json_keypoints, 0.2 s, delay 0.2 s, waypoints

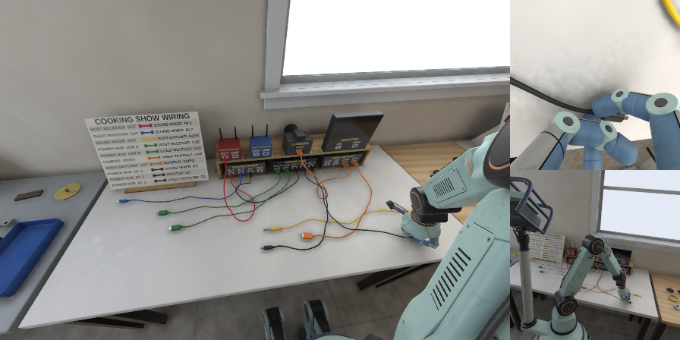R 239 -393 1, -5 -39 -92, -12 -91 40, 14, tips 0 28 101, 9 1 131, -8 1 131. Base. Head -8 45. Camera 61 199 596, 70 -10 -71, -14 -99 0
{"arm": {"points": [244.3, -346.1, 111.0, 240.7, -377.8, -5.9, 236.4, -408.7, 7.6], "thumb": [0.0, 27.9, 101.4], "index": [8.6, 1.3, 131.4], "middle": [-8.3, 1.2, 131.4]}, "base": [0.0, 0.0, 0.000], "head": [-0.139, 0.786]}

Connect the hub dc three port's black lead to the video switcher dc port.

{"arm": {"points": [246.1, -344.2, 134.0, 242.1, -382.2, 19.8, 239.9, -400.5, 27.7], "thumb": [0.0, 27.8, 99.3], "index": [-0.5, 0.8, 126.4], "middle": [0.4, 0.8, 126.3]}, "base": [-0.1, -0.3, 0.000], "head": [-0.139, 0.788]}
